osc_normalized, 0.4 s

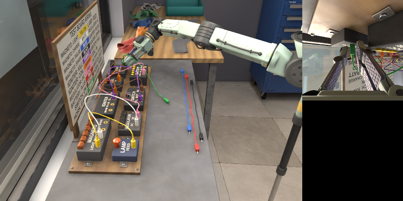R 877 -366 66, 64 55 -53, -64 77 2, 18. Base. Camera 697 854 594, 5 -85 -52, -100 -4 -2

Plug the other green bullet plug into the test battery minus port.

[-0.249, -0.040, 0.156, -0.042, 0.008, 0.108, 0.70, 0.000, 0.000, 0.000]
